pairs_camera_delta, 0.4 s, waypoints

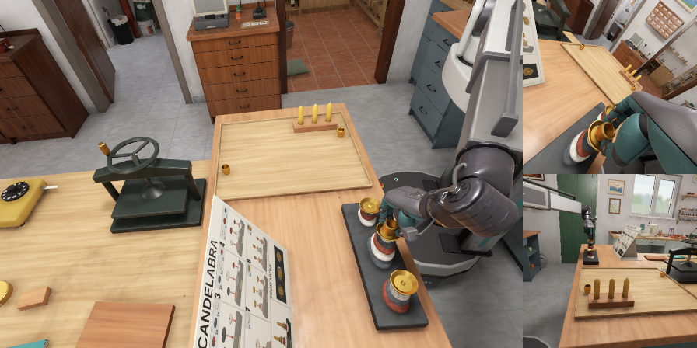R 293 115 641, 8 69 72, -28 -68 68, 22, tips 10 29 121, 24 66 123, 6 64 123, -8 28 65, -17 31 57. Base. Camera 1532, -9 -69 -72

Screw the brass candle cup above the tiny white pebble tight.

position x=-2 y=+0 z=+0 rotation rx=-1.8 ry=-12.4 rz=-13.1 grip=+8 thumb thumb_x=+2 thumb_y=-5 thumb_z=+0 index index_x=+0 index_y=+5 index_z=+0 middle middle_x=+0 middle_y=+6 middle_z=+0 ring ring_x=+0 ring_y=+0 ring_z=+1 little little_x=+0 little_y=+0 little_z=+2 | base forward=+0 left=+0 turn_left=+0.0
